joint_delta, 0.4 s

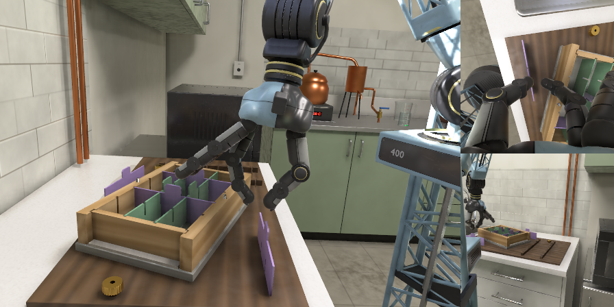R joints 49 28 58 129 141 -28 -109, 599 32 131, 21 12 -97, 81 -58 10, 13, tips 0 -19 176, 30 125 157, 0 17 178, -30 124 157. Torso joints 562. Camera 865 461 331, -42 -87 -26, -90 42 6

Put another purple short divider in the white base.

R506538522505468489436500t500500500i500500500m500499500r500500501
